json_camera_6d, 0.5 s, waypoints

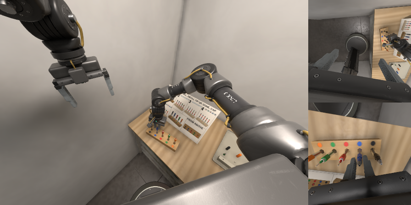R 23 178 746, 0 70 72, -92 -28 27, 19. L -208 -19 354, 4 75 67, 88 -34 33, 110. Base. Camera 785, 0 -69 -72
{"right": {"position": [0.023, 0.178, 0.746], "rotation": [-0.384, 0.660, -0.646, -0.923, -0.275, 0.268], "gripper": 0.019}, "left": {"position": [-0.208, -0.019, 0.354], "rotation": [-0.475, -0.571, 0.669, 0.879, -0.343, 0.331], "gripper": 0.110}, "base": [0.000, 0.000, 0.000]}

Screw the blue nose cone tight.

{"right": {"position": [0.023, 0.178, 0.745], "rotation": [0.660, 0.535, -0.528, -0.751, 0.477, -0.456], "gripper": 0.019}, "left": {"position": [-0.209, -0.020, 0.354], "rotation": [-0.475, -0.571, 0.669, 0.879, -0.343, 0.331], "gripper": 0.110}, "base": [0.000, 0.000, 0.000]}
